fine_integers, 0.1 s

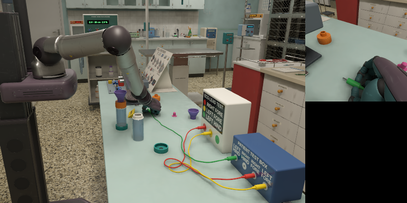R 513 149 -3, -14 52 -85, 97 25 0, 3, tips 18 32 106, 18 58 108, 6 44 74, -10 41 66, -21 39 59. Base. Camera 261 -1123 486, 20 93 -31, 98 -21 0
51262,14889,-271,-16243,-21017,-4674,347,1762,3236,10604,1841,5776,10775,643,4390,7399,-962,4052,6574,-2126,3921,5930,0,0,0

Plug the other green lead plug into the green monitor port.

51247,14907,-310,-16239,-21015,-4674,0,1863,3884,10345,1963,5207,10410,641,4408,7139,-962,4048,6312,-2026,3921,5630,-2,5,0
